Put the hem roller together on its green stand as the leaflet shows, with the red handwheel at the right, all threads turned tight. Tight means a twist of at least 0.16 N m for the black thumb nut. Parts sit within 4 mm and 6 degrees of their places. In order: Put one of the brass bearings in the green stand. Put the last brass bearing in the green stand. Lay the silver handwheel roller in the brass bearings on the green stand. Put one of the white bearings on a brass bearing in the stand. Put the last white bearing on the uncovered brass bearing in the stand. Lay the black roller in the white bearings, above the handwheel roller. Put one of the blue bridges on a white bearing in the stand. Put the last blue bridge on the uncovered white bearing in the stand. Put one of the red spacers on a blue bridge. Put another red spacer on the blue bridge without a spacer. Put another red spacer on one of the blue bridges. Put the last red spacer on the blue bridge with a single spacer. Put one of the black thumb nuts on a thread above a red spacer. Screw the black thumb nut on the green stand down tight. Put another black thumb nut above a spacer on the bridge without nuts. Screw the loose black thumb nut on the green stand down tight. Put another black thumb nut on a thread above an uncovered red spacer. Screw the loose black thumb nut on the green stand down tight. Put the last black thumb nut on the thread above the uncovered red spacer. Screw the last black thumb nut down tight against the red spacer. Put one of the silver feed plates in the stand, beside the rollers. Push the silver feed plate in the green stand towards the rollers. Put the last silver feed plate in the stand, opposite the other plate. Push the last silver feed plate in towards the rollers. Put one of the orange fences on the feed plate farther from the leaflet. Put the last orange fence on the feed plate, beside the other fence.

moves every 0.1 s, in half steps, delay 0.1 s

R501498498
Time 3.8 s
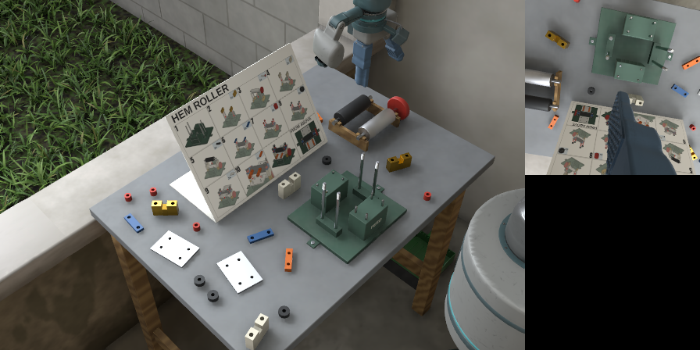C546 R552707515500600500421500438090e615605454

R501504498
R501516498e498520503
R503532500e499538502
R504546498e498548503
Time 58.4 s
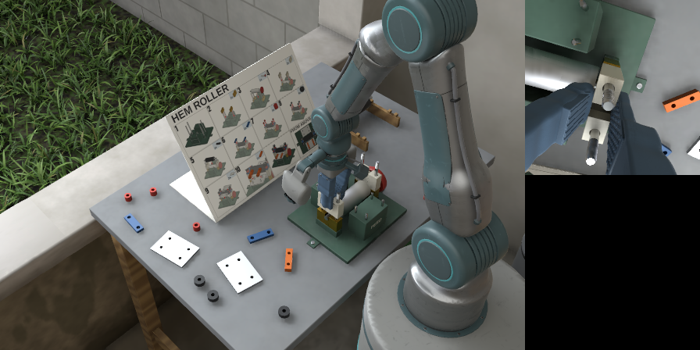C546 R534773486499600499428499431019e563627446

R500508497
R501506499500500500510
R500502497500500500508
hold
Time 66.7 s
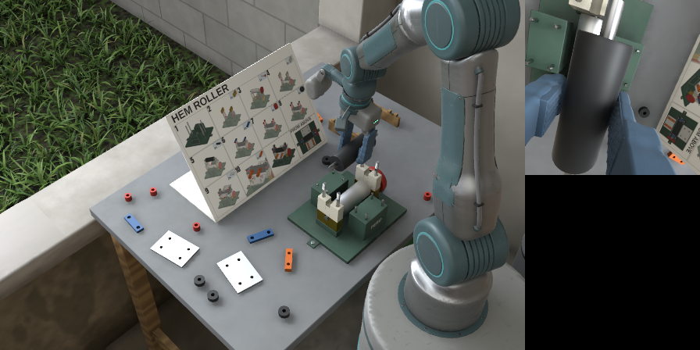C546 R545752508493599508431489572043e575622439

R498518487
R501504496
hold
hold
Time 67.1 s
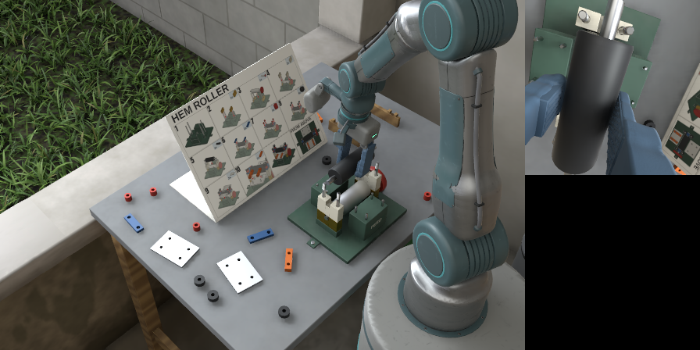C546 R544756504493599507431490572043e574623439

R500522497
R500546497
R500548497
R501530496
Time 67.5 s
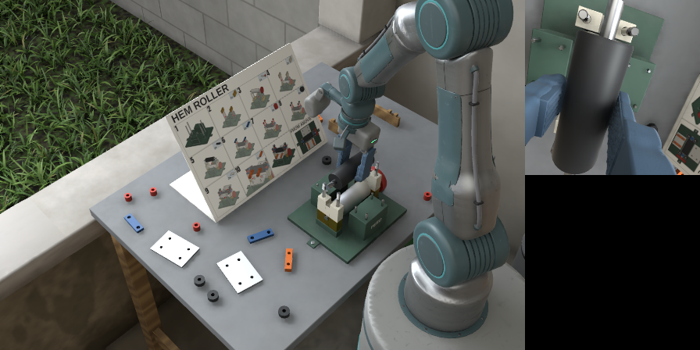C546 R544761503493599507431490572043e572624443

R501516496
R501510499
R501514499
R501516499
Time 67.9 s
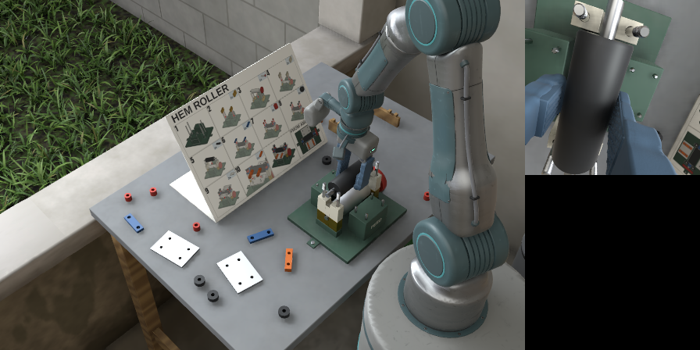C546 R544767503493599507431490572043e571626448

R500510497
hold
hold
hold
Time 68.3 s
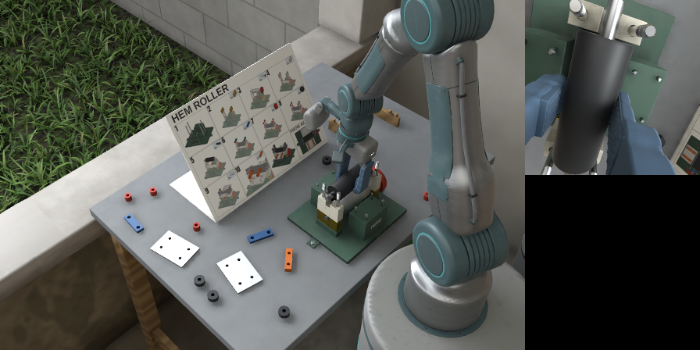C546 R544770503493599507431490572043e570627450

R501508499
R501520499
R500522497
R500512497
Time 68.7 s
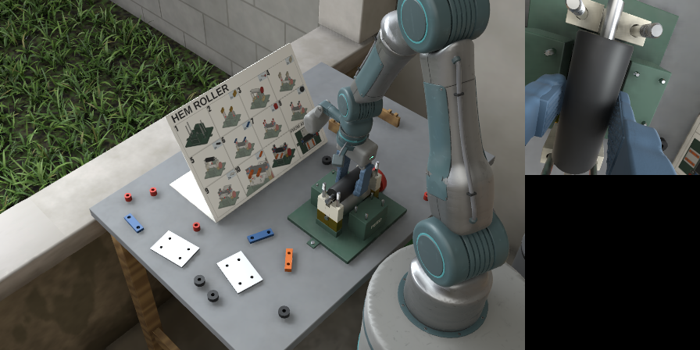C546 R544773504493599507431490572043e569628452

R501506496
R501504499500500500510
hold
R499498501
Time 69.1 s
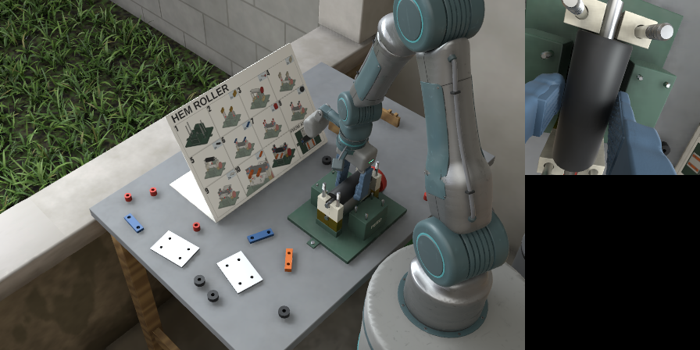C546 R544775503493599507431490572052e568629455

R499498499
hold
hold
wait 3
R501466499
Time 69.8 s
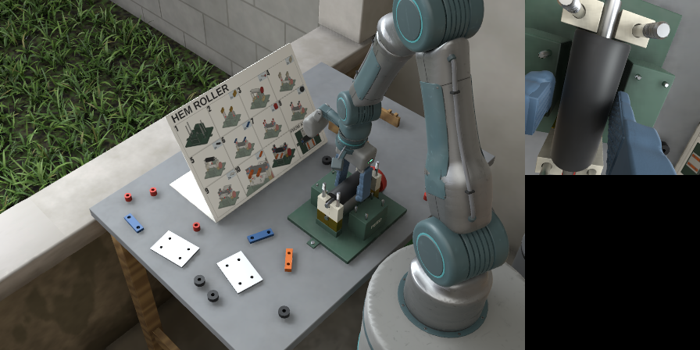C546 R544775504493599507431490572053e568629455

R499434499500498500500
R485422502501484501500
R463438507501466501523
R424466514500442500500
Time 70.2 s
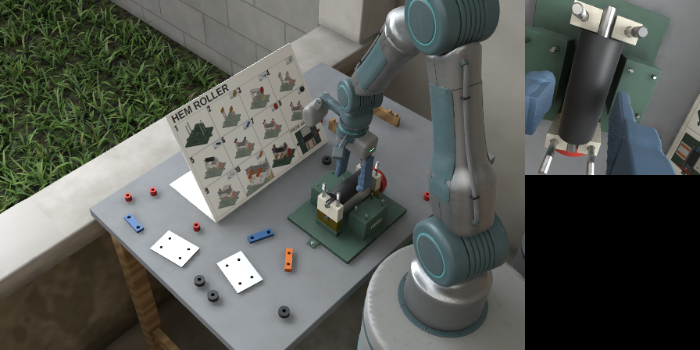C546 R543765504492599507428489569053e571625447

R390490513500424500500
R372512499501414502500
R372524481500412504500
R376534461499412504500
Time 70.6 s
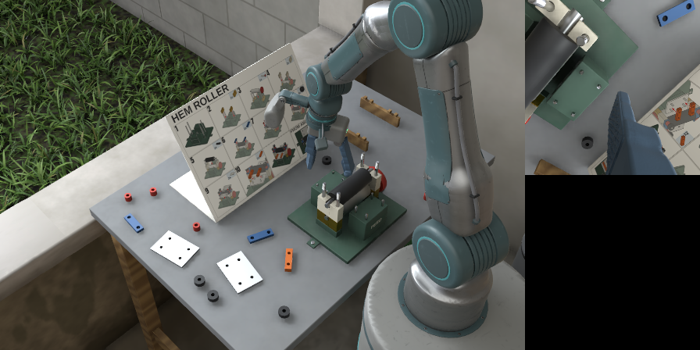C546 R523761506490599503404490526076e563627449

R385542448499414504500
R394550432500434504500
R407556423499460504500
R425564418499482504500
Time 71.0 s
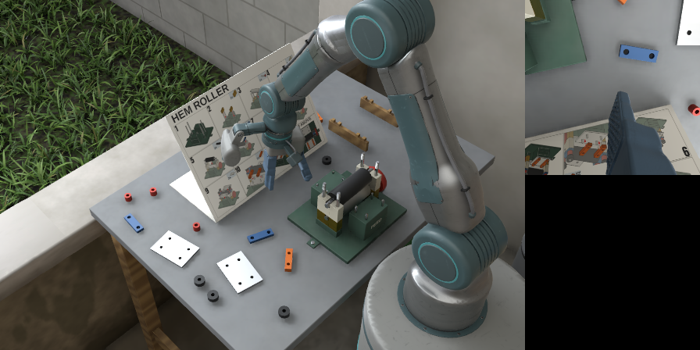C546 R499770496489599496406489469076e548634453

R442570425
R466566446
R483554467
R497530486
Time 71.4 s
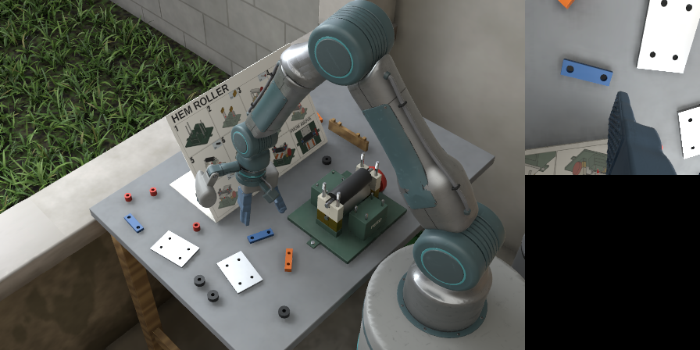C546 R486784482489599495409488461076e535641453

R502510494
hold
hold
hold
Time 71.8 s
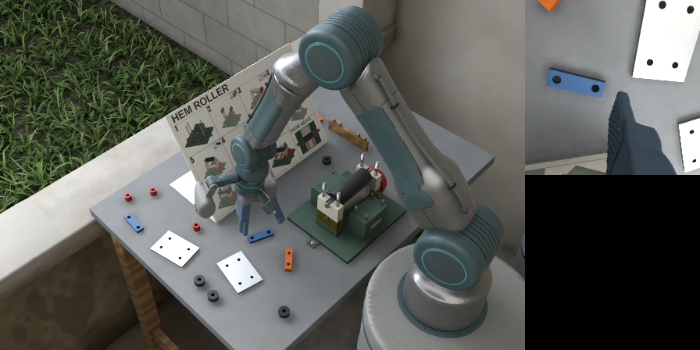C546 R485788480488599495408487462076e532643454

hold
hold
R504498501
hold
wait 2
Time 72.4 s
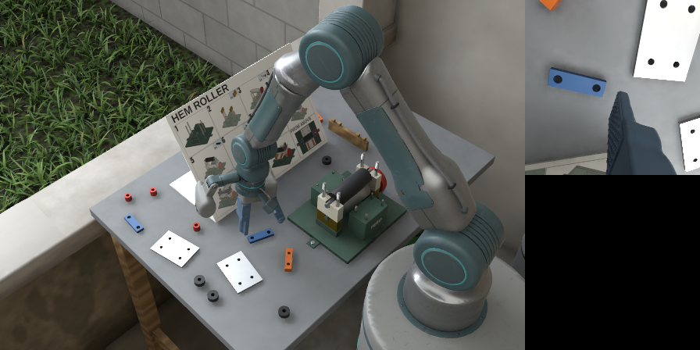C546 R485788480488599495408487462076e532643454

R501520498500498500500
R503538499
R502544501
R504534501
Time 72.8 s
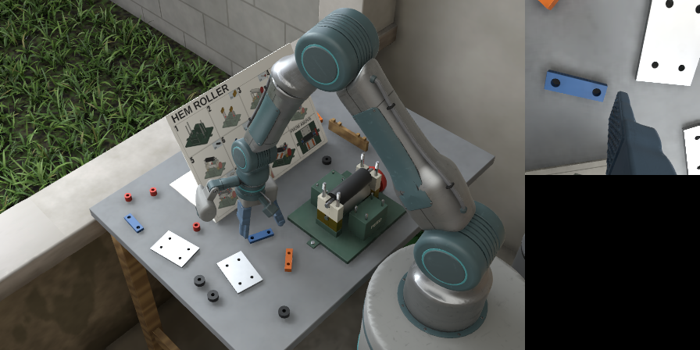C546 R485793480488599495409487461076e530646456

R506524500
R506516500
R504508500
R503504499
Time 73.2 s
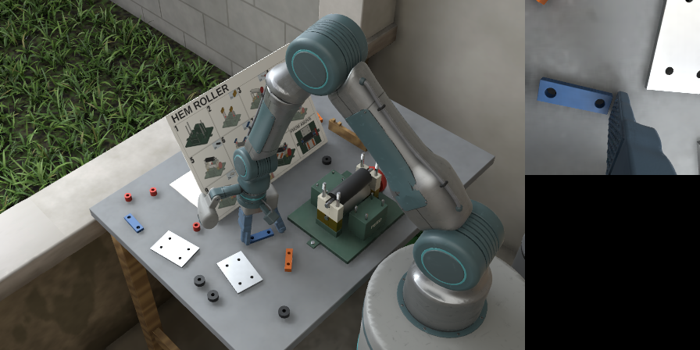C546 R486799481488599495409487461076e527650458

hold
hold
R503498499500500500460
R503498499500500500460
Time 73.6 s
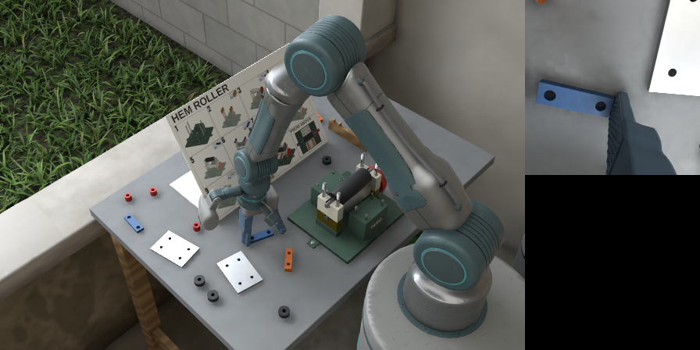C546 R486799481488599495409487461076e527650459

R503498499500500500460
R500498500500500500460
R498502499499500502490
R501502498499500502490
